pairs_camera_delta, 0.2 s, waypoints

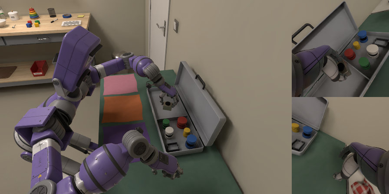R 73 290 684, 0 77 64, 100 5 -7, 57, tips 15 11 124, 24 83 125, 7 83 125, -10 40 66. L 127 40 1037, 0 77 64, -97 -15 17, 44, tips 15 -17 124, 24 -76 126, 6 -76 125, -10 -43 56. Base. Camera 1613, 0 -77 -64

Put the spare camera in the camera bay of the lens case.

R: position x=+0 y=+0 z=+0 grip=+1 thumb thumb_x=+0 thumb_y=+0 thumb_z=+0 index index_x=+0 index_y=+0 index_z=+0 middle middle_x=+0 middle_y=+0 middle_z=+0 ring ring_x=+0 ring_y=+0 ring_z=+0 | L: position x=+3 y=+33 z=-41 rotation rx=-0.1 ry=-4.2 rz=-3.5 grip=-15 thumb thumb_x=+2 thumb_y=-27 thumb_z=-6 index index_x=-1 index_y=+13 index_z=-2 middle middle_x=+0 middle_y=+12 middle_z=-3 ring ring_x=+0 ring_y=+1 ring_z=+1 | base forward=+0 left=+0 turn_left=+0.0
